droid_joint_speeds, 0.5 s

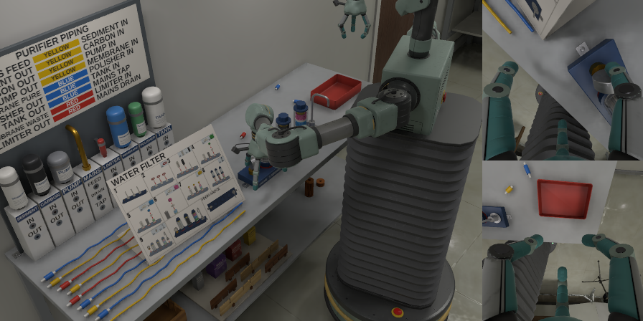R joints 135 77 -110 113 -124 139 -64, 353 -429 1128, 0 0 -100, -67 -75 0, 70, tips 0 -43 147, 37 21 147, -37 21 146. L joints 87 55 -100 111 -125 95 6, 451 290 885, 0 0 -100, 92 -38 0, 142, tips 0 79 148, 71 -41 147, -71 -41 146. Torso joints 374. Base. Camera -177 1556 2017, 39 -69 -60, -89 -45 -6

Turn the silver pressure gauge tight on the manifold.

[0.00, 0.00, 0.00, 0.01, 0.00, 0.01, 0.00, 0.51, 0.000, 0.000, 0.000, 0.000, 0.000, 0.000, 0.000, 0.000, 0.000, -0.02, 0.00, 0.01, 0.20, -0.06, 0.03, 0.19, 0.00, 0.000, 0.000, 0.000, 0.000, 0.000, 0.000, 0.000, 0.000, 0.000, 0.000, 0.000, 0.000, -0.002]
